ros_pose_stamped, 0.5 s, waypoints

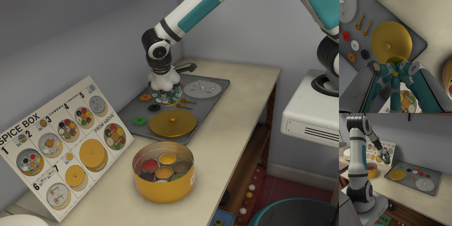R 553 218 195, 17 -36 -92, 23 92 -32, 9, tips 0 -14 147, 12 -3 147, 7 10 146, -7 10 147, -13 -4 148. Base. Camera 1 960 708, 51 -68 -53, -83 -55 -9
pose: {position: {x: 0.5527, y: 0.2176, z: 0.1947}, orientation: {x: 0.099, y: 0.974, z: -0.176, w: 0.103}}
gripper: {position: 0.0093}
thumb: {thumb_x: 0.0000, thumb_y: -0.0135, thumb_z: 0.1472}
index: {index_x: 0.0118, index_y: -0.0034, index_z: 0.1466}
middle: {middle_x: 0.0072, middle_y: 0.0096, middle_z: 0.1462}
ring: {ring_x: -0.0072, ring_y: 0.0101, ring_z: 0.1471}
little: {little_x: -0.0130, little_y: -0.0036, little_z: 0.1476}
base: {forward: 0.0000, left: 0.0000, turn_left: 0.000}

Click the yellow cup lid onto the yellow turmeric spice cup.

pose: {position: {x: 0.4740, y: 0.3716, z: 0.1340}, orientation: {x: 0.099, y: 0.975, z: -0.173, w: 0.101}}
gripper: {position: 0.0000}
thumb: {thumb_x: 0.0000, thumb_y: -0.0054, thumb_z: 0.1431}
index: {index_x: 0.0017, index_y: 0.0013, index_z: 0.1406}
middle: {middle_x: 0.0007, middle_y: 0.0006, middle_z: 0.1401}
ring: {ring_x: -0.0009, ring_y: -0.0007, ring_z: 0.1400}
little: {little_x: -0.0010, little_y: -0.0005, little_z: 0.1413}
base: {forward: -0.0001, left: 0.0001, turn_left: 0.000}
